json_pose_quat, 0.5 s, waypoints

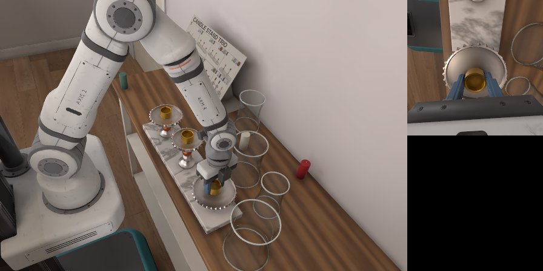R 433 -136 110, 0 1 -100, 99 16 0, 41. Base. Camera 117 -595 865, 36 62 -70, 89 -45 6
{"arm": {"position": [0.433, -0.136, 0.110], "rotation": [0.002, -0.647, -0.763, -0.002], "gripper": 0.041}, "base": [0.000, 0.000, 0.000]}

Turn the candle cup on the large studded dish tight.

{"arm": {"position": [0.435, -0.137, 0.111], "rotation": [0.000, -0.953, -0.304, 0.000], "gripper": 0.035}}
